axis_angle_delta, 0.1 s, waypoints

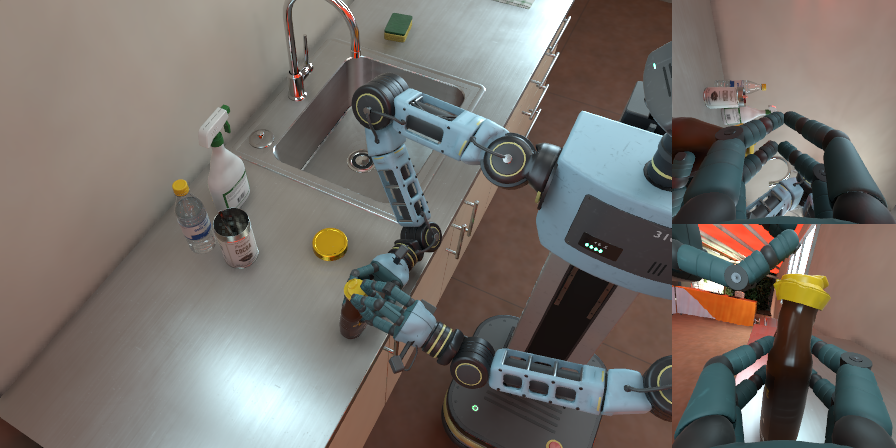R 346 -397 94, 99 -15 7, -17 -96 22, 24, tips 19 -15 129, 19 26 132, -19 24 132, -19 -20 130. L 372 -372 210, -4 -98 20, 2 20 98, 0, tips 19 6 130, 19 -7 130, -19 -14 130, -19 1 129. Camera 824 -126 1138, -49 -32 -81, -49 87 -4

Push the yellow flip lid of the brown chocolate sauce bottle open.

right position: -0.1 -0.1 -0.8; rotation: -0.40 0.90 0.15 0.8; gripper: 0.9; thumb: -0.1 1.2 -0.5; index: 0.0 -3.5 -1.5; middle: 0.0 -3.0 -1.3; ring: 0.0 2.6 -1.2
left position: 0.1 -0.1 -0.1; rotation: 0.74 0.61 0.30 0.1; gripper: 0.0; thumb: 0.0 -0.2 -0.2; index: 0.0 0.4 -0.1; middle: 0.0 0.1 0.0; ring: 0.0 -0.1 0.0
